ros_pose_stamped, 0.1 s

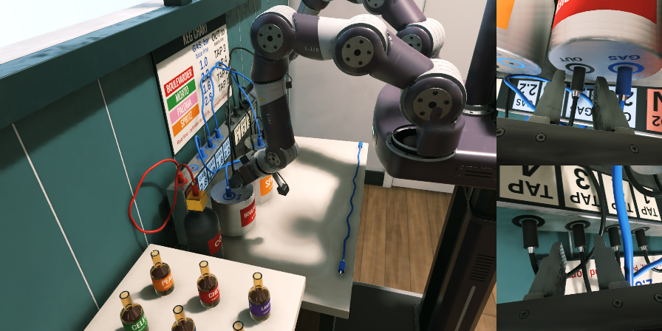R 600 -287 244, 62 41 -67, -56 83 -1, 34. L 503 105 155, 67 -32 -67, 43 90 0, 34. Base. Camera 170 891 740, 30 -79 -54, -95 -31 -7
right_pose: {position: {x: 0.6001, y: -0.2866, z: 0.2440}, orientation: {x: -0.269, y: 0.873, z: 0.116, w: 0.389}}
right_gripper: {position: 0.0344}
left_pose: {position: {x: 0.5034, y: 0.1052, z: 0.1551}, orientation: {x: 0.200, y: 0.891, z: -0.089, w: 0.397}}
left_gripper: {position: 0.0342}
base: {forward: 0.0000, left: 0.0000, turn_left: 0.000}

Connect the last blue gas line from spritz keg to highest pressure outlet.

right_pose: {position: {x: 0.5673, y: -0.3078, z: 0.2849}, orientation: {x: -0.270, y: 0.873, z: 0.117, w: 0.388}}
left_pose: {position: {x: 0.4784, y: 0.1168, z: 0.1713}, orientation: {x: 0.200, y: 0.891, z: -0.089, w: 0.397}}
base: {forward: 0.0002, left: 0.0000, turn_left: 0.000}
